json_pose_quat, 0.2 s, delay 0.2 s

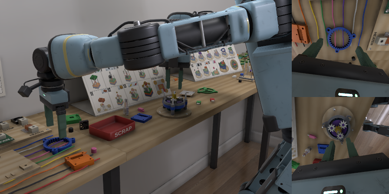R 365 27 117, 0 0 -100, -98 -19 0, 33. L 596 425 61, 1 0 -100, 86 -50 1, 95. Base. Camera -4 1097 429, 39 -87 -30, -91 -41 0
{"right": {"position": [0.365, 0.027, 0.117], "rotation": [0.000, 0.772, -0.635, -0.002], "gripper": 0.033}, "left": {"position": [0.596, 0.425, 0.061], "rotation": [0.001, 0.867, 0.498, 0.004], "gripper": 0.095}, "base": [0.000, 0.000, 0.000]}

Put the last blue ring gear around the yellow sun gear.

{"left": {"position": [0.595, 0.425, 0.036]}}
